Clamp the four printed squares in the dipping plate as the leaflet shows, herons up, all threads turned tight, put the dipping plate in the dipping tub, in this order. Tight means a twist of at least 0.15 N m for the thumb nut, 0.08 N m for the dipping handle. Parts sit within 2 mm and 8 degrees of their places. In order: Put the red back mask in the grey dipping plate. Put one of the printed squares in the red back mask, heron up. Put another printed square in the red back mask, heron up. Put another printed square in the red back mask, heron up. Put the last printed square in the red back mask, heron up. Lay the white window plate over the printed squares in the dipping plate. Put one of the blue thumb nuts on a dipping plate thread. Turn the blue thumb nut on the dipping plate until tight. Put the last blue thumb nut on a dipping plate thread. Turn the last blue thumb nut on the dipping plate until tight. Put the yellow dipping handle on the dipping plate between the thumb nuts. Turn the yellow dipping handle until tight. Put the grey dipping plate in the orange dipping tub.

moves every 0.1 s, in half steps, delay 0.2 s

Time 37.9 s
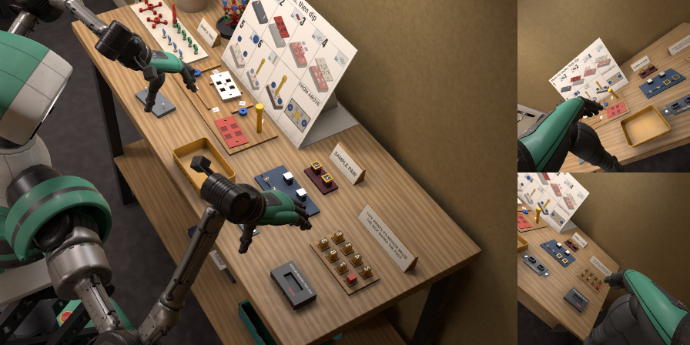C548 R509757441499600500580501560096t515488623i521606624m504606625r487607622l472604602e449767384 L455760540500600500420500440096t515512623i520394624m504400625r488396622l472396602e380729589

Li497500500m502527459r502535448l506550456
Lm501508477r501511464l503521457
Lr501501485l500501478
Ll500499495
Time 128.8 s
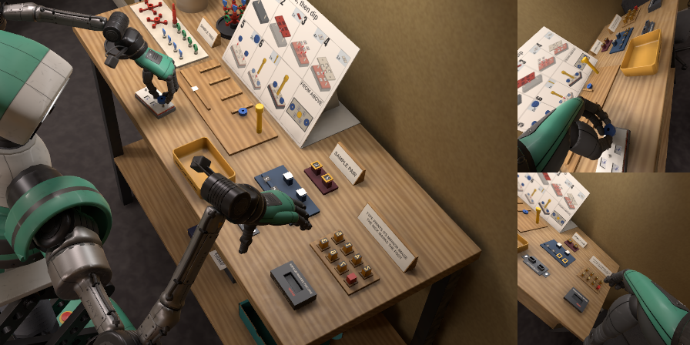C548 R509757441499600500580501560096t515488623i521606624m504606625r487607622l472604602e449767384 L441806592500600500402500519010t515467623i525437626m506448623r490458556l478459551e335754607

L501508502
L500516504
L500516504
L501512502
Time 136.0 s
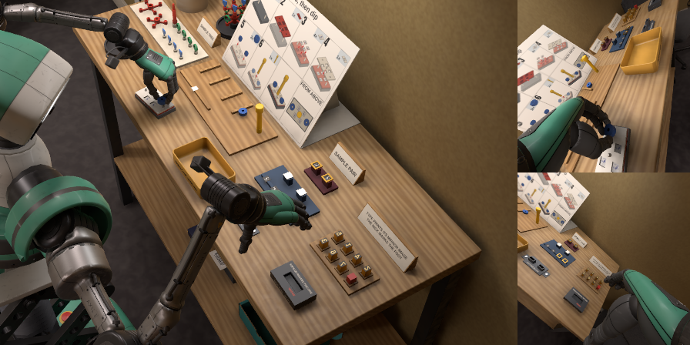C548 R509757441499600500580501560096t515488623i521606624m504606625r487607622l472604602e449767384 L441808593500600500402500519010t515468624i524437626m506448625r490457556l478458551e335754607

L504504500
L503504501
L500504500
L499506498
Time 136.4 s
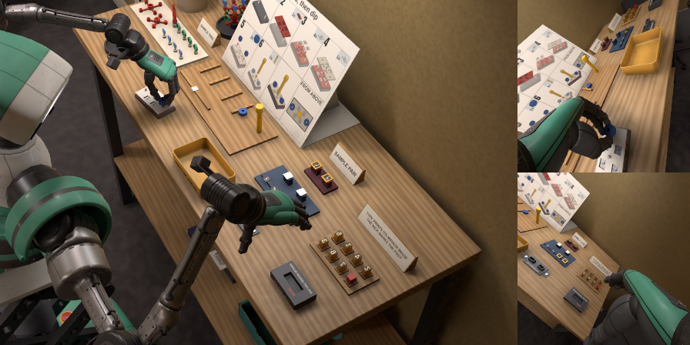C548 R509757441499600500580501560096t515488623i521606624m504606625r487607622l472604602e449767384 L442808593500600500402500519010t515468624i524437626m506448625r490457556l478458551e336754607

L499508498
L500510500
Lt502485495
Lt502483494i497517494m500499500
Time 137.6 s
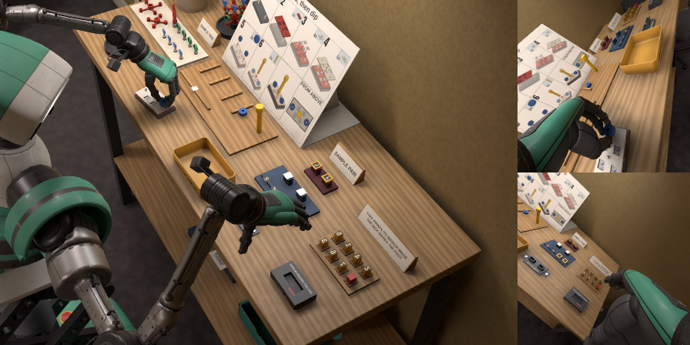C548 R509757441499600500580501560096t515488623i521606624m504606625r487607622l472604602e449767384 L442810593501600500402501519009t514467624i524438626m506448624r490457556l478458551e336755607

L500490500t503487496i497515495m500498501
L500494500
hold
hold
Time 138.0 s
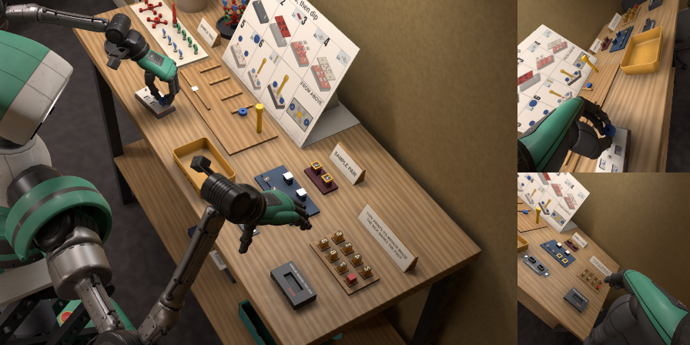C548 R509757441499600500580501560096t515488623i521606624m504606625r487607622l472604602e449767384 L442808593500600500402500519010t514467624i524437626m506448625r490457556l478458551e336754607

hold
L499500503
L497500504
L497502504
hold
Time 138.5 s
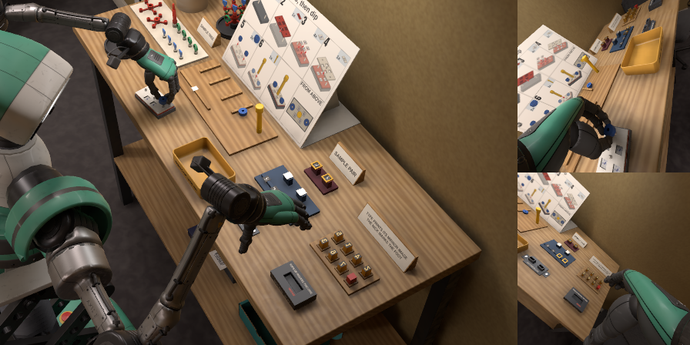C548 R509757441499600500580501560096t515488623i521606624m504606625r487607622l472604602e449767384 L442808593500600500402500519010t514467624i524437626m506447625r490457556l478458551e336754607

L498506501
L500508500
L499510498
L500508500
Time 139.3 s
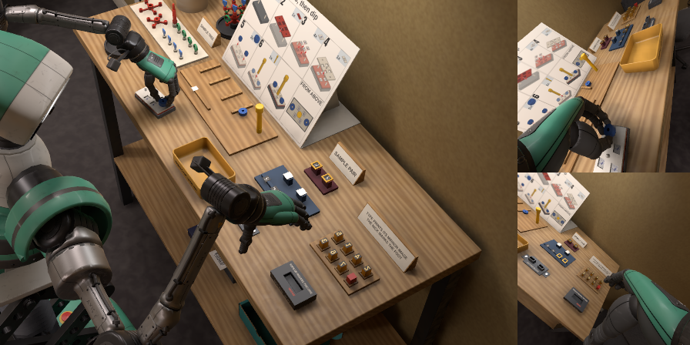C548 R509757441499600500580501560096t515488623i521606624m504606625r487607622l472604602e449767384 L442810594500600500402500519010t514467624i524437626m506447625r490457556l478458551e335755607

L500512500500506500500t501497499i499504499m501500500e504496500
L500512500500534500500t500501500i500499500m500499500e514506502
L500510500501566502500t500499500e531520505
L502510499499590503500t499499500e550530507
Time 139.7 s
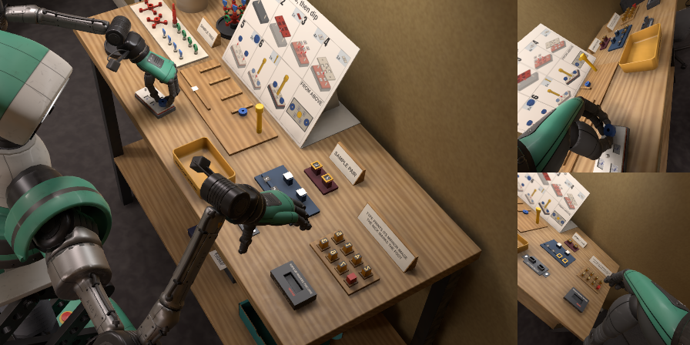C548 R509757441499600500580501560096t515488623i521606624m504606625r487607622l472604602e449767384 L442811594501600500403501523011t515469624i524437626m506448624r490457556l478458551e335755607

L504502498498604501500e571522504
L504500498497610499500i500501500
L504500498497612499500i500502500
L503500496498612501500t500499500e608508484
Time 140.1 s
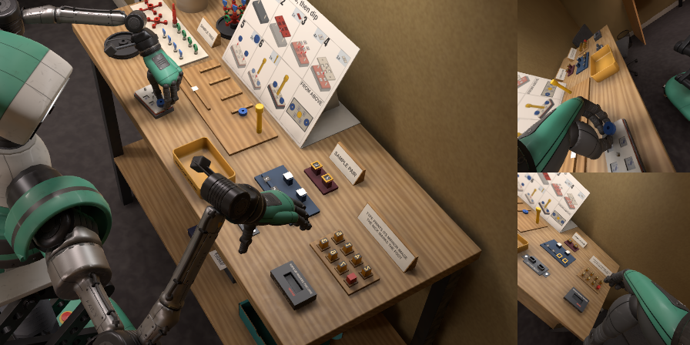C548 R509757441499600500580501560096t515488623i521606624m504606625r487607622l472604602e449767384 L442812594500600501436499577012t515468624i524435626m506446625r490457556l478458551e345759608

L502500495498612501500
L503502496498612501500t500499500e606494467
L501502497500612500500
L501500497500612500500t499499500i500502499e585488460
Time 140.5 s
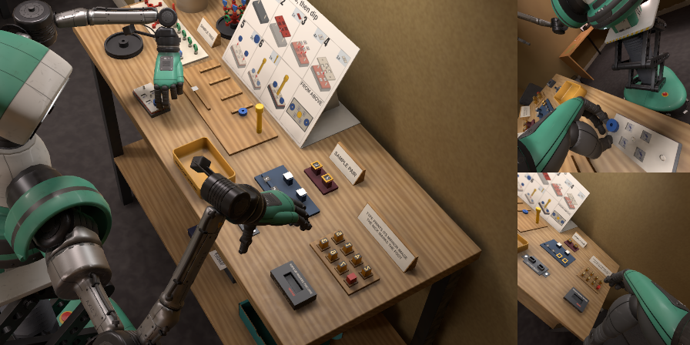C548 R509757441499600500580501560096t515488623i521606624m504606625r487607622l472604602e449767384 L443812593500600499509501600011t515467624i524436626m506446625r490457556l478458551e365761606

L499500498501610502500t499500500e570482460
L499498498503610501500t499499500m500499500r500501501l500500501e555464463
L498498496502612499500e540450468
L497498499500590500500r500500501
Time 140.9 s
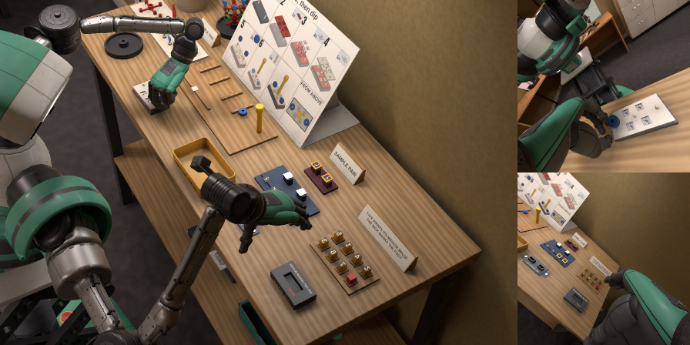C548 R509757442499600500580501560096t515488623i521606624m504606625r487607622l472604602e449767384 L443812592500600499577501564010t515466624i524437626m506446625r490457556l478458551e382759598

L498498501501546502500m500498500r500500501l500501501e510478489
hold
hold
hold
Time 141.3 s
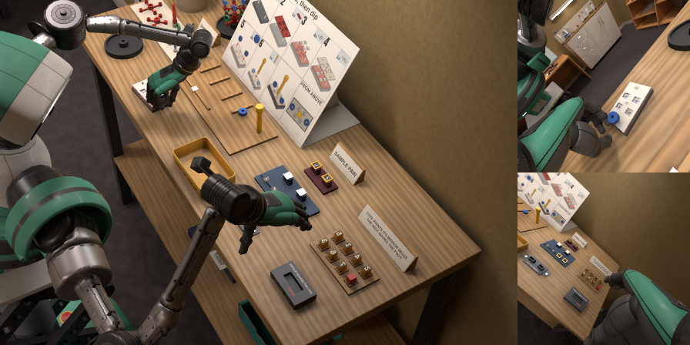C548 R509757441499600500580501560096t515488623i521606624m504606625r487607622l472604602e449767384 L442812592500600500598501519010t514466624i524437626m506445625r490458557l478459552e388752594

L500490500t500506500i500494500m500494500r500500501
L500482500t501511500i500489500m500486500r500501502l501500502e498484496
L500474500i499491500l501500503e497472493
L497472504i499497500r500503504l500500503e497470493
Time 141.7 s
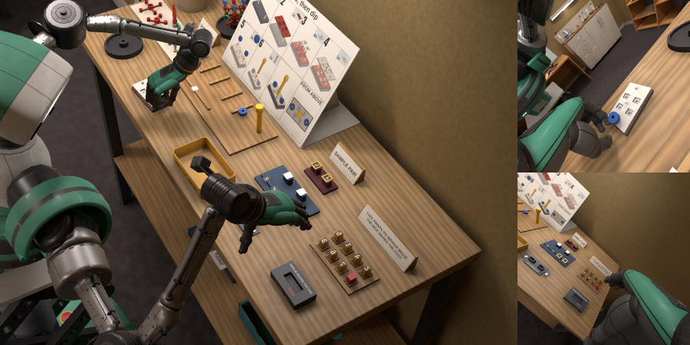C548 R509757441499600500580501560096t515488623i521606624m504606625r487607622l472604602e449767384 L443811592499600500598501519017t514469624i524434626m506440625r490458558l478459553e388752593

L481478520i500501500r500503504l500500503e481478507
L465492534500494500500i500502500m500499501e464492522
L472500529500458500500r500499504l501501503e466504523
L488500512502418499500e474510519
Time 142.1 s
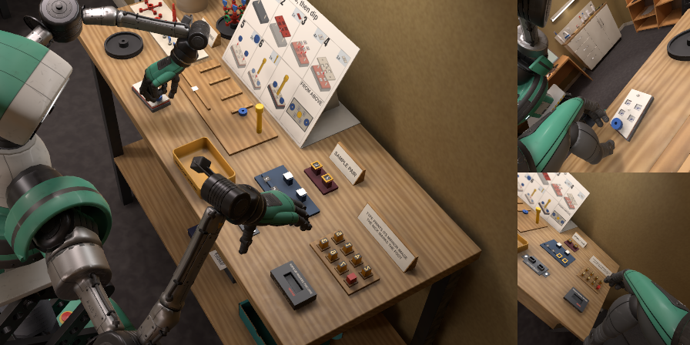C548 R509757441499600500580501560096t515488623i521606624m504606625r487607622l472604602e449767384 L440806594500600500598500520032t515476624i524429626m506430625r490461563l478460557e387746593

L499500503502394499500e466514523
L500500500500390500500e451510528
L497502499500390500500
L498500501500390500500
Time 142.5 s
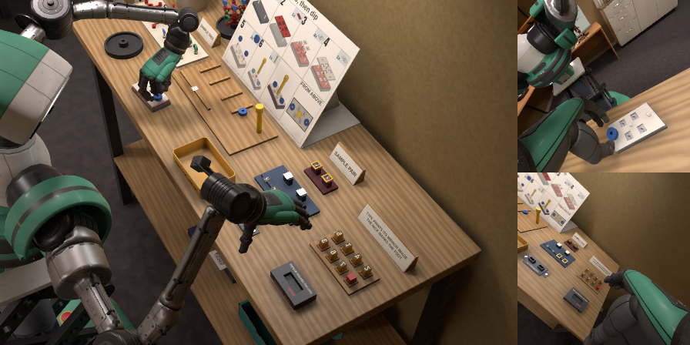C548 R509757441499600500580501560096t515488623i521606624m504606625r487607622l472604602e448767384 L438806597500600501572499570032t515477624i523430626m506429626r491460566l479461559e380748598

L498498501502388499500
L500498500502388499500
L499498498501390497500e392496520
L499498498501390497500
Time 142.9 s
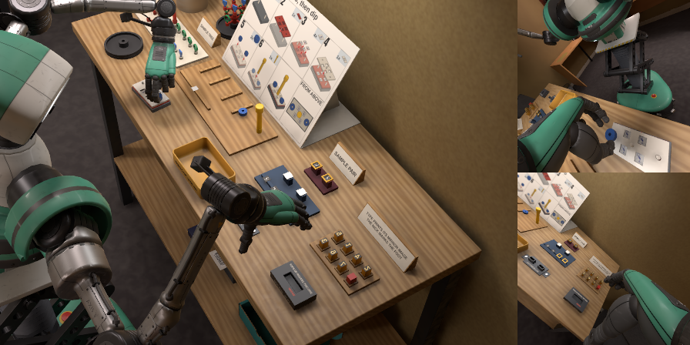C548 R509757442499600500580501560096t515488623i521606624m504606625r487607622l472604602e449767384 L438807597499600501501499600032t515477624i523430626m506429626r491460566l479461559e365749604

Re501500502 L499498498501390497500e397490502
L500500500502390499500
L500498500503396496500e420500494
L499498498503404496500
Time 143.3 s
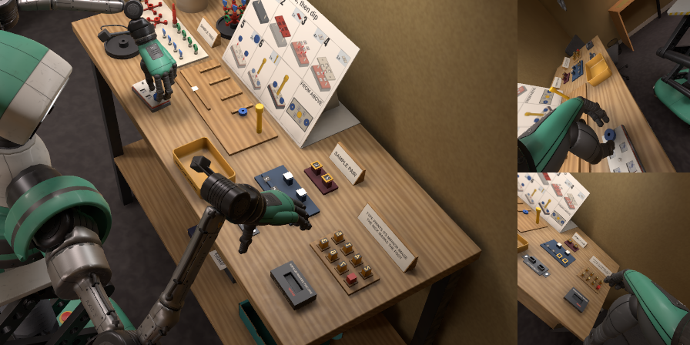C548 R509757441499600500580501560096t515488623i521606624m504606625r487607622l472604602e449767384 L438807597499600500431499572032t515477624i523430626m506429626r491460566l479461559e345748607

L499496498501410497500
L502498499502412499500
L502498499502414499500e493502499
L502498499502410499500e510522506
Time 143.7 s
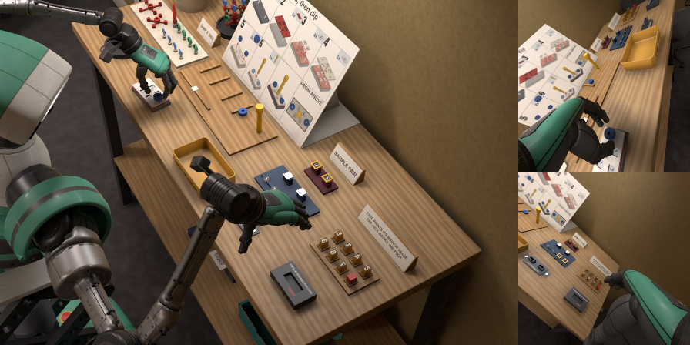C548 R509757441499600500580501560096t515488623i521606624m504606625r487607622l472604602e449767384 L437806597500600500401500513032t515477624i523430626m506429626r491460566l479461559e332747605

L500498500501404497500e528520509
L503498501502398499500
L502498499502394499500
L502500499502390499500e595460495
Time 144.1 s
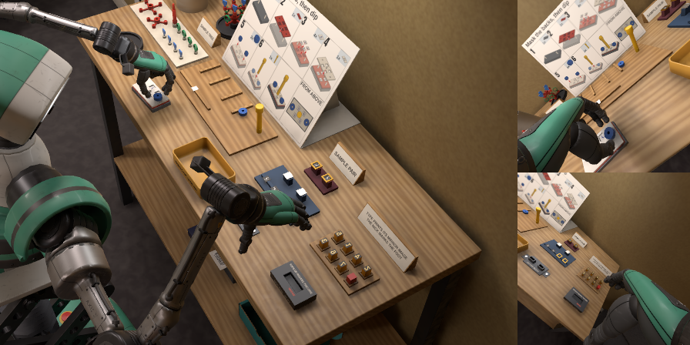C548 R509757441499600500580501560096t515488623i521606624m504606625r487607622l472604602e449767384 L437806597500600500413500451032t515477624i523430626m506429626r491460566l479461559e332749606

L502500499502388499500
L502498499501388502500e610468481
L501498497499390503500e609472473
L499500498501390502500
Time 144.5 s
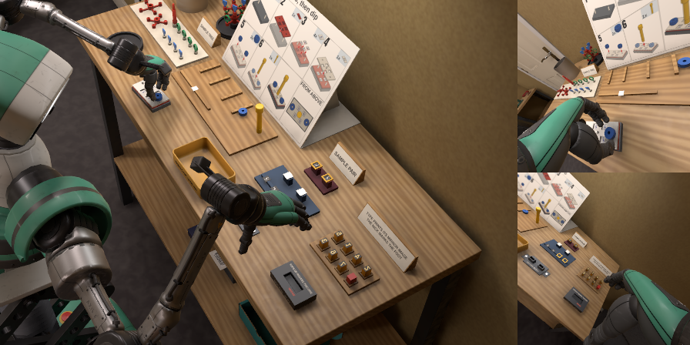C548 R509757441499600500580501560096t515488623i521606624m504606625r487607622l472604602e449767384 L438807597501600500472500404032t515477624i523430626m506429626r491460566l479461559e350743605

L497500499502388504500e591492468
L499502498500388504500e583484461
L500500500501390502500e569478459
L500496500501422502500
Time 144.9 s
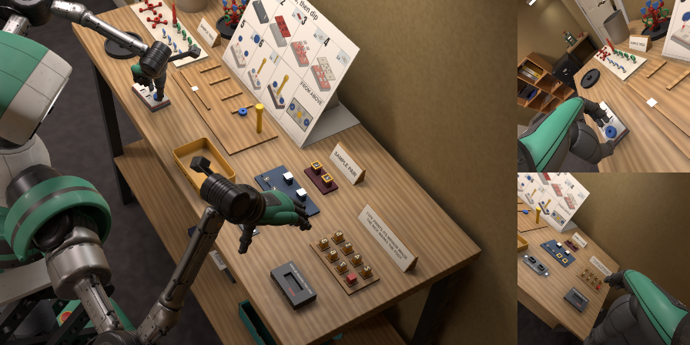C548 R508757441499600500580501560096t515488623i521606624m504606625r487607622l472604602e449767384 L437807597501600500548500412032t515477624i523430626m506429626r491460566l479461559e369740600

L499500498500464500500
hold
hold
L495498503498500501500
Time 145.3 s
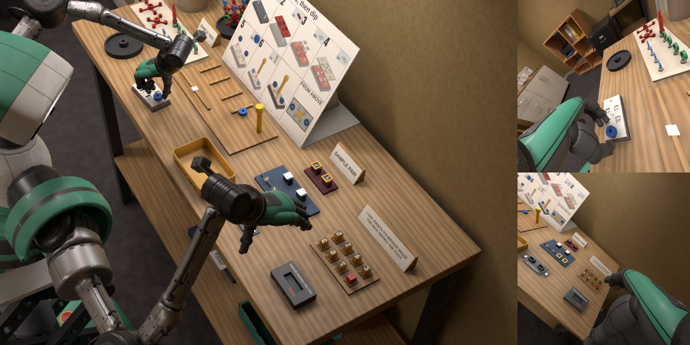C548 R509757441499600500580501560096t515488623i521606624m504606625r487607622l472604602e449767384 L438806597500600500582500443032t515477624i523430626m506429626r491460566l479461559e379738594

L492498502
hold
hold
hold
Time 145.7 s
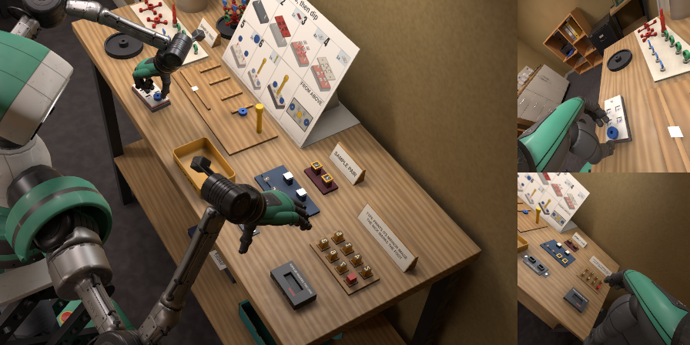C548 R509757441499600500580501560096t515488623i521606624m504606625r487607622l472604602e449767384 L437806597500600499582500443032t515477624i523430626m506429626r491460566l479461559e378738595

L500502500t500499501i500503500m500504500
L500506500t500493501i500505500m500506500
L498506501t500490501i500505500m500506500
L500504500t500494500i500506500m500506500
L500504500t500495500i500506500m500505500
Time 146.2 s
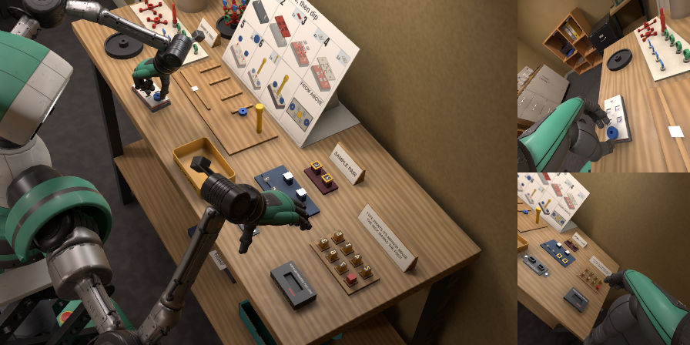C548 R509757441499600500580501560096t515488623i521606624m504606625r487607622l472604602e449767384 L437807597500600499582500443024t515473625i523433626m506434626r491460566l479461559e378738595

L500504500t500495499i500502500m500503499
L500508500t501488497i500504499m500505498r500499498l500500498
L500512500t500500499i500501500m500501500r499500500l500501500
L498514501t500503500e505500497
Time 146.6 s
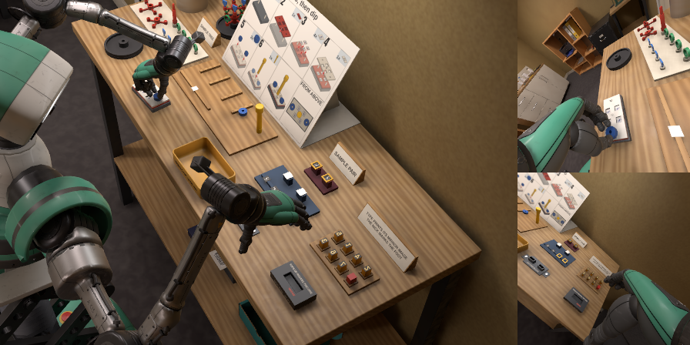C548 R509757441499600500580501560096t515488623i521606624m504606625r487607622l472604602e449767384 L437808597500600499582500443011t515465624i523439626m506440625r491460566l479461559e378738595

L498518501501508502500t500505501i500501500r500500501l500500501
L500518500499546503500t500505502m500499500
L500518500498590501500t500506502
L500516500498614501500e437482521
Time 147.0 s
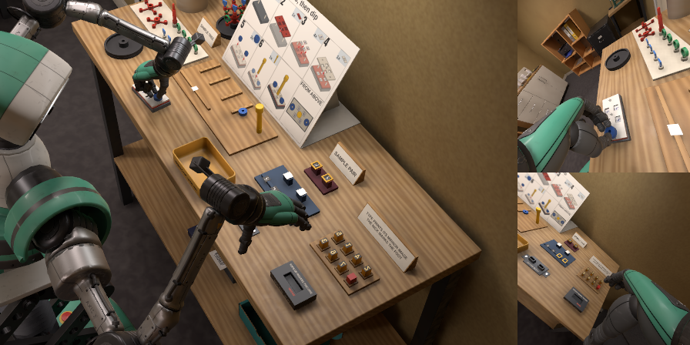C548 R508757441499600500580501560096t515488623i521606624m504606625r487607622l472604602e449767384 L437808597500600500579500439008t515463623i524439626m506440625r490460566l478461559e379738595

L500516500498620501500t500509503e424484523
L501516497498620501500t500510503
L500516496496620502500i500502499e396532538
L500518496499620503500t501512503i500503499
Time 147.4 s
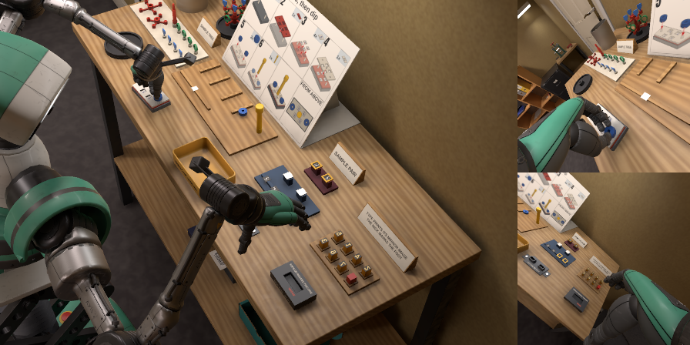C548 R508757441499600500580501560096t515488623i521606624m504606625r487607622l472604602e449767384 L437809597500600500514500401008t514462623i524439626m506440625r490460566l478461559e367734598

L498518496499620503500e386562530
L497518495498618501500t502513503e390564519
L496518497498616501500t502514503
L496520497498608501500
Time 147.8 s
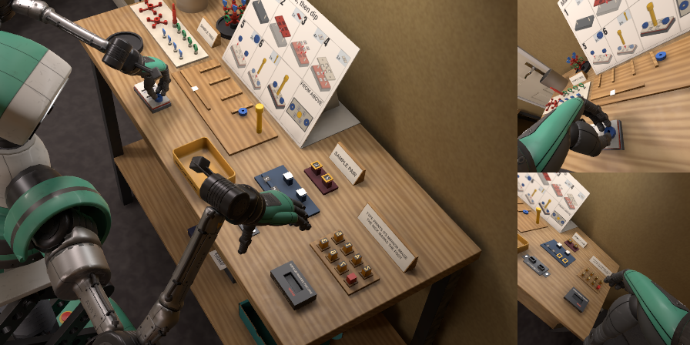C548 R508757441499600500580501560096t515488623i521606624m504606625r487607622l472604602e449767384 L437809597499600500436499423008t514463623i524440625m506440625r490460566l478461559e345741605

L496520497498598501500t501514503
L495520498498592501500t501515503
L496520500498590501500
Re499500498 L496520500496590502500t501515503i500500501e513536509
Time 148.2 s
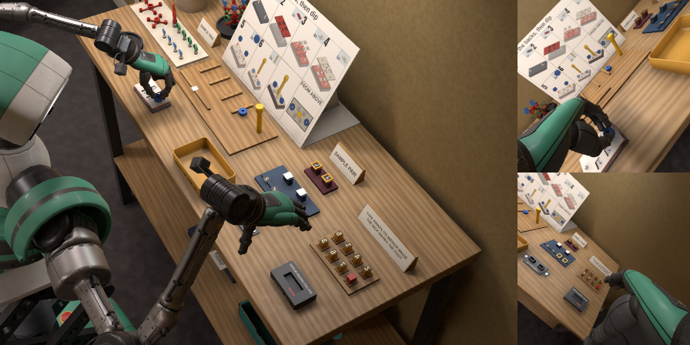C548 R509757441499600500580501560096t515488623i521606624m504606625r487607622l472604602e449767384 L438808596499600500401500486009t515464624i524441625m506439625r490460566l478461559e332750606

L496522500496596502500t501515503i500499500e532548511
L494522501496604502500t500515503i500499500e550546512
L496522502496612500500e575526509
L496522502496618500500t500515503e595516504
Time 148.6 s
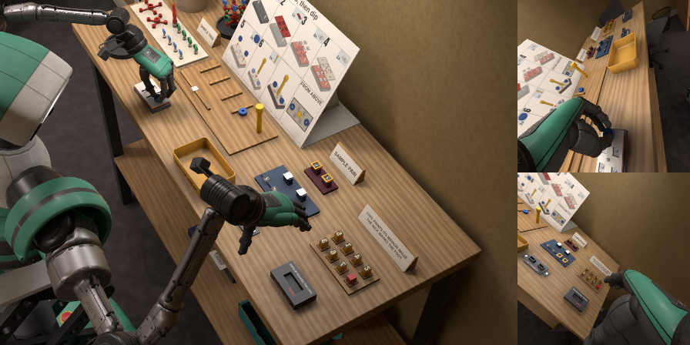C548 R508757441499600500580501560096t515488623i521606624m504606625r487607622l472604602e449767384 L438808596499600501413499549010t516466624i524441625m506440625r490460566l478461559e334756607

Re504504503 L498522501496620502500e609514497
L499522503496620502500e609512488
L499524503495620503500e614506479
L499524503495620503500e608500471
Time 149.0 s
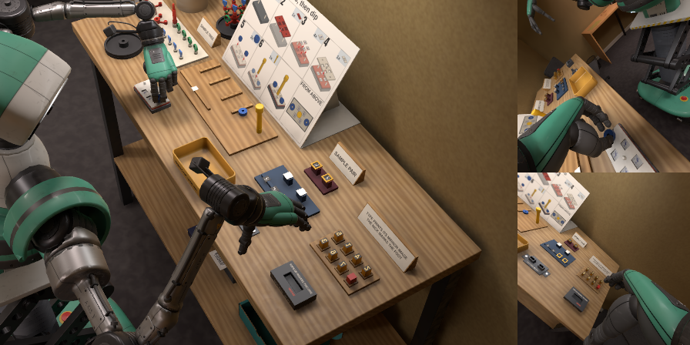C548 R508757441499600500580501560096t515488623i521606624m504606625r487607622l472604602e448767383 L438808595500600501476499597013t516468625i524440625m506440625r490460566l478461559e352759608

L501524502496620502500t498511502e599500466
L504524503496620502500t497510502e585496464
L503524501497622504500t496510501e571480464
L503522501497622504500t495510501e554462465
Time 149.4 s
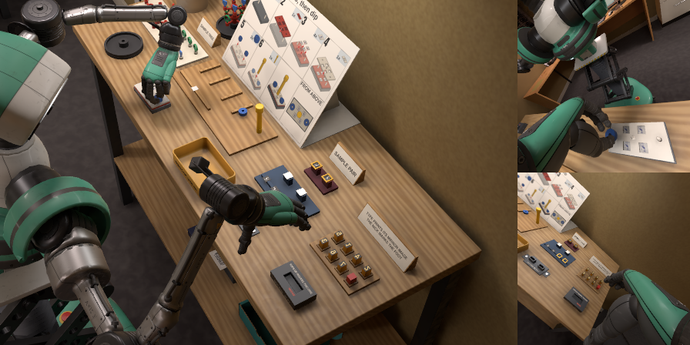C548 R508757441499600500580501560096t515488623i521606624m504606625r487607622l472604602e449767384 L438808595501600501556499583014t518469625i524440625m506440625r490460566l478461559e372758603

L504522500497596504500t494510501e535464472
L504520500497550504500t492511502
L502520499497516504500t494508502
Lt497499500i499503499m500503499r500500499l501500499
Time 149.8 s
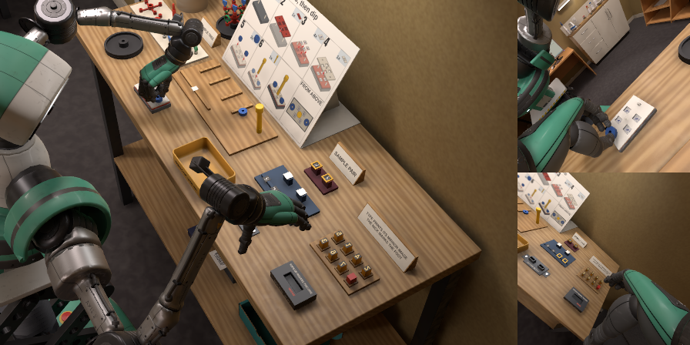C548 R508757441499600500580501560096t515488623i521606624m504606625r487607622l472604602e449767384 L438808595501600501597499525011t519465624i524440625m506440625r490460566l478461559e382750597

Lt498496499r500500497l501500498
L502512499t497498499i499502499m500501499r500500498
L499494498t497505500i500496500m500494500l500500499e502486495
L500486500t497513501i500490500m500488501r500500502l500500502e503478492
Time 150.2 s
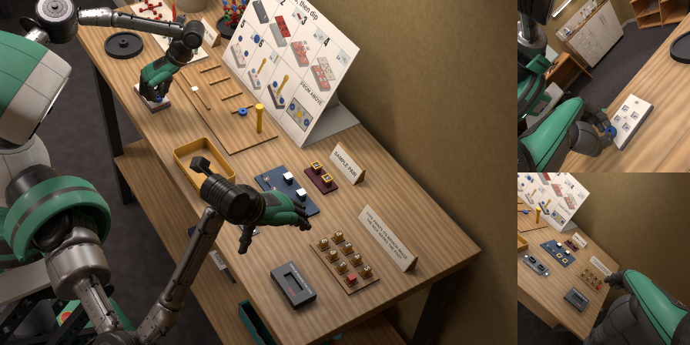C548 R509757441499600500580501560096t515488623i521606624m504606625r487607622l472604602e449767384 L438809596500600501597500523007t518463623i524440625m506442624r490460564l479461558e383749596

L503488501t499514501i500489500m500488501e501484493
hold
Li500497500
hold
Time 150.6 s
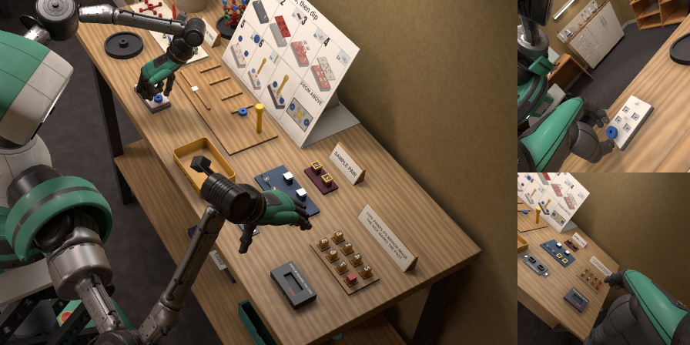C548 R509757441499600500580501560096t515488623i521606624m504606625r487607622l472604602e449767384 L439807596500600500597501522031t515476624i523430625m506430625r490460566l479461559e384747595

hold
hold
L500500500500456500500
L500500500502414499500e483512515
L499502503503392501500
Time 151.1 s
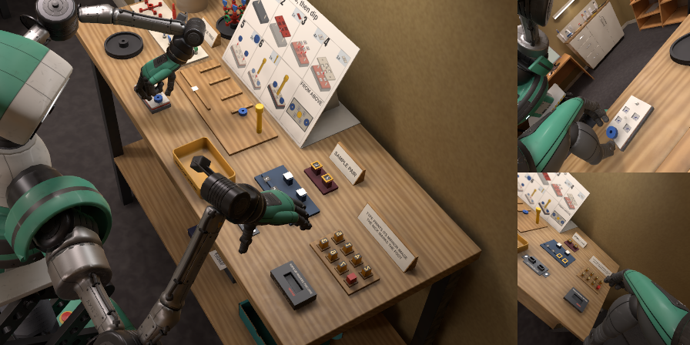C548 R509757441499600500580501560096t515488623i521606624m504606625r487607622l472604602e449767384 L438807596499600500597501522035t515478624i523429625m506428625r490460566l479461559e384747595

L499500503503390501500e451506528
L498500501500388500500e433498532
L497498499501388497500
L497500499502388499500
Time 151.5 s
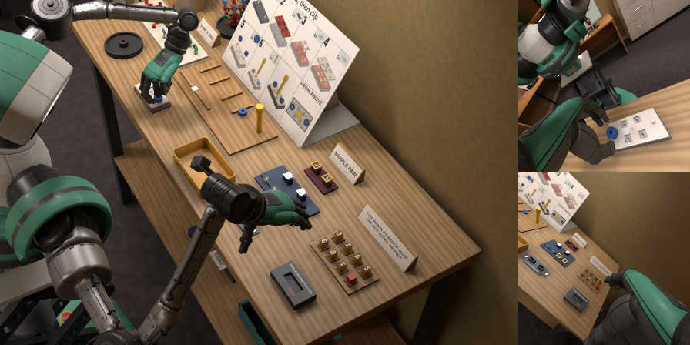C548 R509757441499600500580501560096t515488623i521606624m504606625r487607622l472604602e449767384 L439807596499600501562500578035t515478624i523429625m506428625r490460566l479461559e378749599

L498498501502390499500
L500498500499390498500
L500498500501388497500
L500498500502388499500e399490501
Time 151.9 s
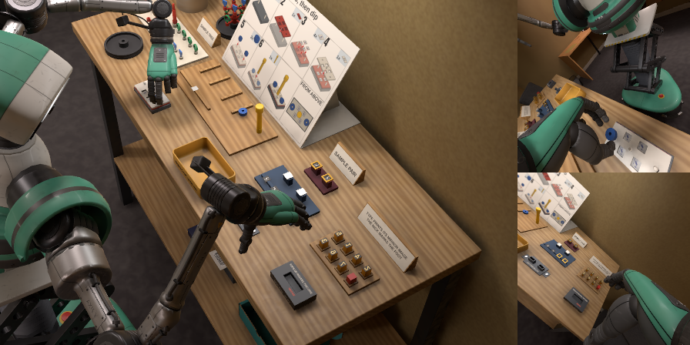C548 R509757441499600500580501560096t515488623i521606624m504606625r487607622l472604602e449767384 L438807596499600501489499599035t515478624i523429625m506428625r490460566l479461559e360749605

L499498498502390499500
L499498498501398497500
L499498498503406496500e447476487
L500496500502414499500
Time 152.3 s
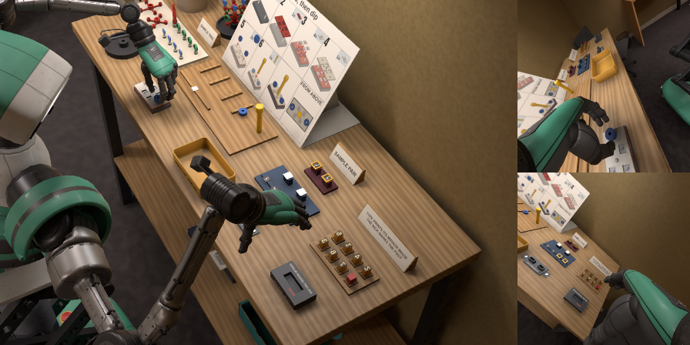C548 R509757441499600500580501560096t515488623i521606624m504606625r487607622l472604602e449767384 L438807596498600500422499563035t515478624i523429625m506428625r490460566l479461559e341747606

L502496499502418499500e478478491
L502498499502420499500e493502499
L502500499502416499500e507516506
L500500500502408499500e520520510
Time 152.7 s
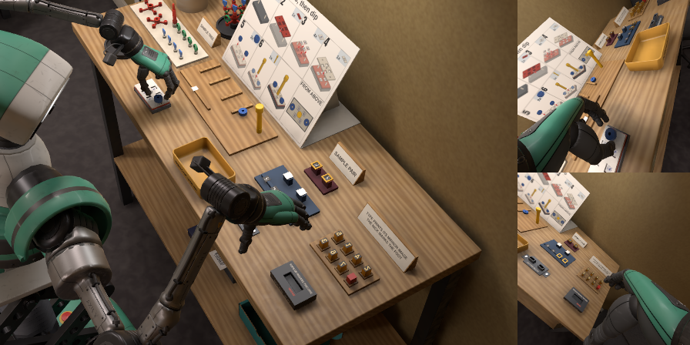C548 R509757441499600500580501560096t515488623i521606624m504606625r487607622l472604602e449767384 L438807596499600500400499505035t515478624i523429625m506428625r490460566l479461559e333742604

L503498501502402499500
L503496501502396499500
L502498499502392499500
L502500499503388501500
